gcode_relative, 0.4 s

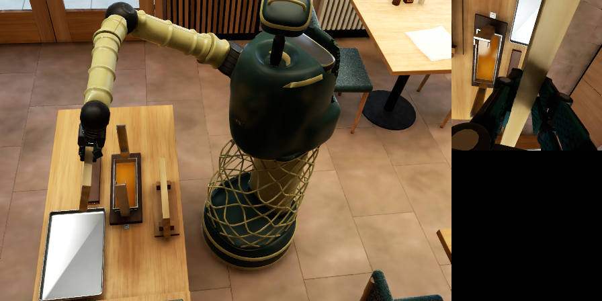R 817 -67 435, 10 -29 -95, 84 -49 24, 25. Base. Camera 1120 913 1622, -44 -47 -77, -78 62 7

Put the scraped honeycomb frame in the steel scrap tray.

G91 G1 X75.9 Y42.8 Z-37.9 A-4.4 B-7.2 C0.3 S0.4
